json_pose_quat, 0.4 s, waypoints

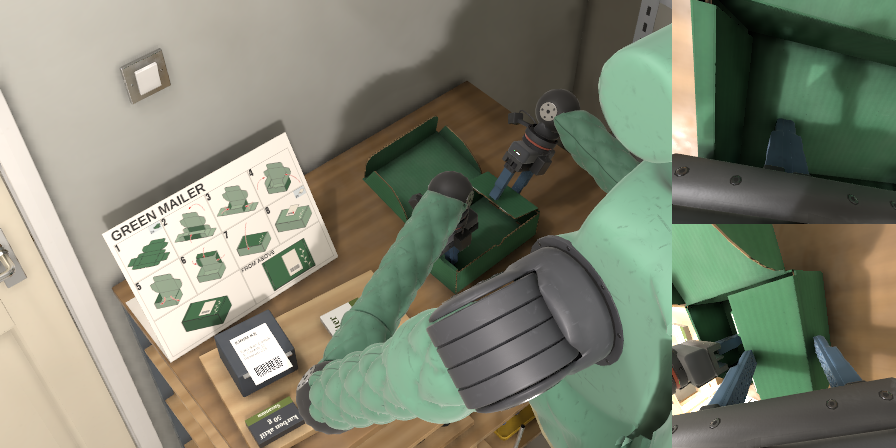R 676 -259 91, 1 53 -85, 17 -84 -52, 68. L 638 -96 15, 1 -5 -100, 16 -99 5, 0. Base. Camera -336 614 1515, 60 -28 -75, -49 -87 -7
{"right": {"position": [0.676, -0.259, 0.091], "rotation": [0.274, -0.958, -0.081, -0.026], "gripper": 0.068}, "left": {"position": [0.638, -0.096, 0.015], "rotation": [0.025, 0.997, 0.078, 0.001], "gripper": 0.000}, "base": [0.000, 0.000, 0.000]}

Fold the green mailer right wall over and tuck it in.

{"right": {"position": [0.679, -0.257, 0.082], "rotation": [0.187, -0.977, -0.085, -0.053], "gripper": 0.061}, "left": {"position": [0.639, -0.097, 0.008], "rotation": [0.028, 0.997, 0.078, 0.003]}}
